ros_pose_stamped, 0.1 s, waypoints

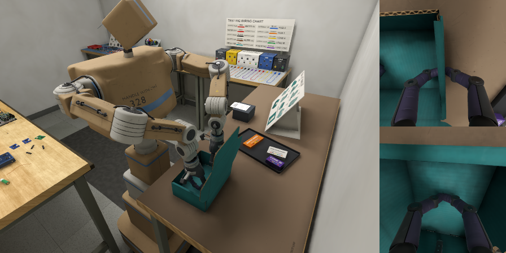R 415 -74 17, 15 10 -98, -99 -5 -15, 0, tips 0 -5 145, 0 5 144. L 406 80 35, 1 -2 -100, -4 100 -2, 3, tips 0 10 142, 0 -10 141. Base. Camera 751 -546 719, -52 66 -55, 80 59 -5
right_pose: {position: {x: 0.4145, y: -0.0741, z: 0.0166}, orientation: {x: -0.723, y: 0.685, z: -0.020, w: 0.087}}
right_gripper: {position: 0.0000}
right_thumb: {thumb_x: 0.0000, thumb_y: -0.0046, thumb_z: 0.1446}
right_index: {index_x: 0.0000, index_y: 0.0050, index_z: 0.1443}
left_pose: {position: {x: 0.4064, y: 0.0800, z: 0.0352}, orientation: {x: -0.021, y: 1.000, z: -0.009, w: 0.003}}
left_gripper: {position: 0.0035}
left_thumb: {thumb_x: 0.0000, thumb_y: 0.0102, thumb_z: 0.1422}
left_index: {index_x: 0.0000, index_y: -0.0099, index_z: 0.1414}
base: {forward: 0.0000, left: 0.0000, turn_left: 0.000}

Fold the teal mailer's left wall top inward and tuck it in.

right_pose: {position: {x: 0.4129, y: -0.0753, z: 0.0126}, orientation: {x: -0.723, y: 0.686, z: -0.017, w: 0.079}}
right_thumb: {thumb_x: 0.0000, thumb_y: 0.0199, thumb_z: 0.1287}
right_index: {index_x: 0.0000, index_y: -0.0290, index_z: 0.1203}
left_pose: {position: {x: 0.4067, y: 0.0809, z: 0.0288}, orientation: {x: -0.022, y: 1.000, z: -0.012, w: 0.003}}
left_gripper: {position: 0.0003}
left_thumb: {thumb_x: 0.0000, thumb_y: -0.0030, thumb_z: 0.1364}
left_index: {index_x: 0.0000, index_y: 0.0151, index_z: 0.1294}
base: {forward: 0.0007, left: -0.0008, turn_left: 0.001}
